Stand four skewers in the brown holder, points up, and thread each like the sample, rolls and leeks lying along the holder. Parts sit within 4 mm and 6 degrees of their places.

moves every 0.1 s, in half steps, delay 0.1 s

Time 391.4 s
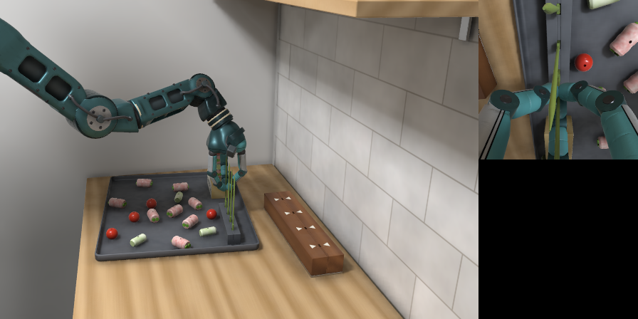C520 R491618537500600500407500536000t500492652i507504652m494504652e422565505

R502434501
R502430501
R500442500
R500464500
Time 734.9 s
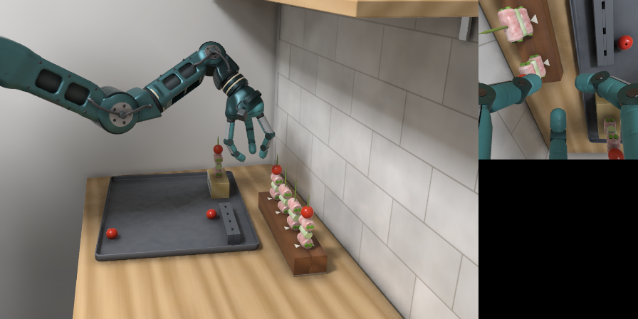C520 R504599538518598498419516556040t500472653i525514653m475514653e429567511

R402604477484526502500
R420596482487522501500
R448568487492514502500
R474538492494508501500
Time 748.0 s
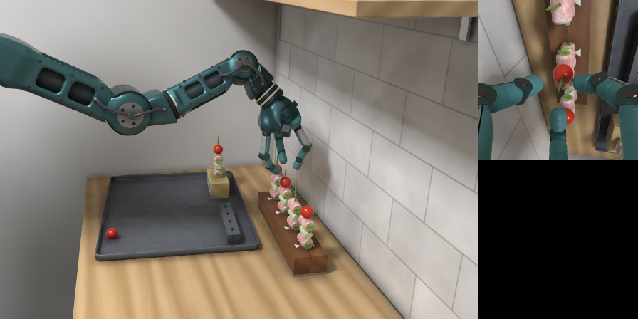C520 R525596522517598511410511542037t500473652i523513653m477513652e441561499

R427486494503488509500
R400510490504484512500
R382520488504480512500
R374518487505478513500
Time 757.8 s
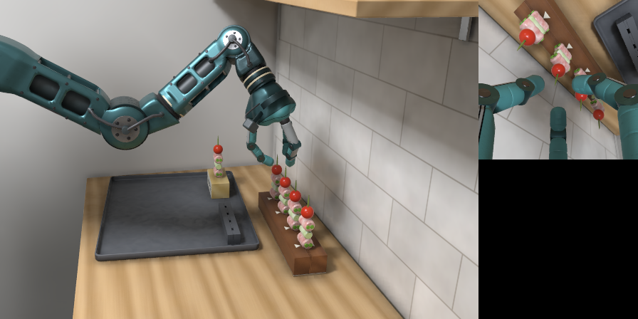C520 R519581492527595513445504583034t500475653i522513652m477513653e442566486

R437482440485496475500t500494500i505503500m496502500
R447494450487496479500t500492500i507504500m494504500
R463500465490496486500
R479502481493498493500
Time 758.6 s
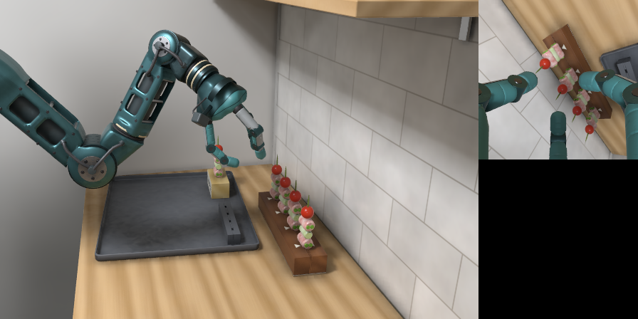C520 R504575477548588503445528579049t500467653i529517652m471517653e428582481

hold
hold
hold
hold
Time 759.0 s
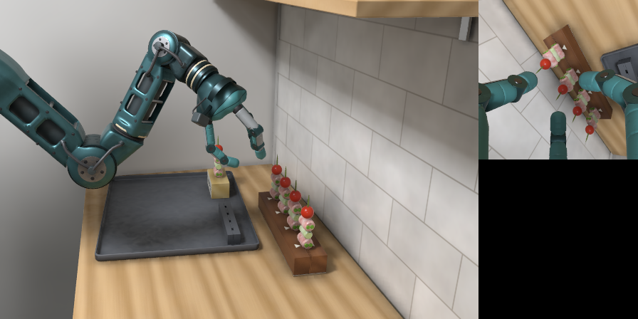C520 R504575477548588502445528579049t500467653i529517652m471517653e428582481

hold
hold
hold
hold
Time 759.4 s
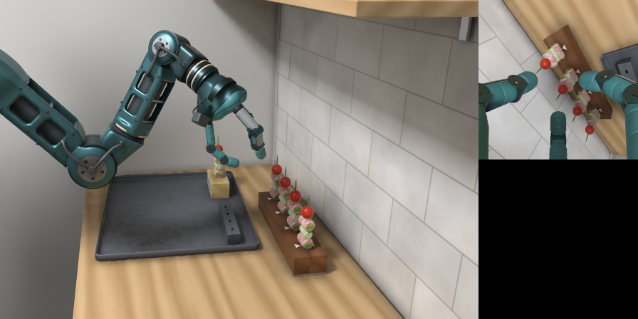C520 R504575477548588502445528579049t500467653i529517652m471517653e427582481

done
